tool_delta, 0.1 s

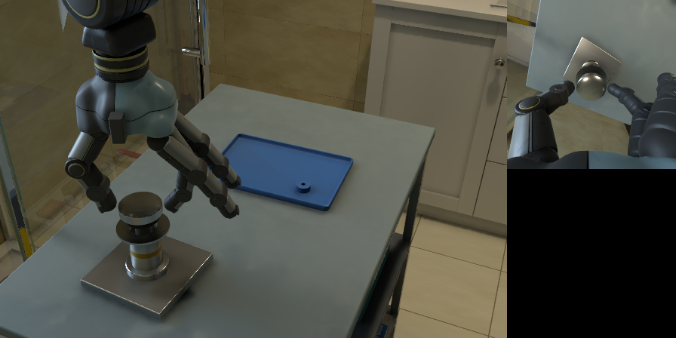R -145 481 640, 0 100 1, 100 0 -1, 60, tips 0 -43 175, 30 116 164, 0 40 178, -30 115 164. Camera 1462, 0 57 82, 100 0 0

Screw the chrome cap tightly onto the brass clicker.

R499501500500500453501i500508494m500500500r500508494
